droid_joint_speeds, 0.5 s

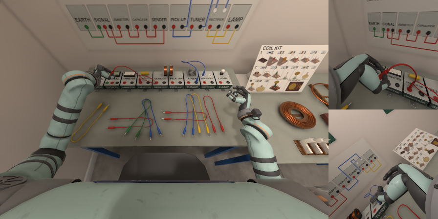R joints -15 23 5 131 16 -24 111, 431 -297 198, 77 64 -1, 64 -77 0, 11, tips 14 23 91, 14 57 91, 5 36 62. L joints 20 37 -6 120 44 -84 110, 535 256 188, 50 -54 -68, -75 -66 -3, 0, tips 15 -30 89, 16 -46 91, 5 -38 53. Torso joints 285. Base. Head 0 55. Camera 105 0 577, 50 0 -86, 0 -100 0

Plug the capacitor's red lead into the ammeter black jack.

[0.00, 0.00, 0.00, 0.00, 0.00, 0.00, 0.00, 0.86, 0.000, 0.000, 0.000, 0.000, 0.000, 0.000, 0.000, 0.000, 0.000, -0.14, -0.43, -0.05, -0.38, -0.74, 1.16, -0.10, 1.00, 0.000, 0.000, 0.000, 0.000, 0.000, 0.000, 0.000, 0.000, 0.000, 0.000, 0.000, 0.000, 0.000, 0.00, 0.00]
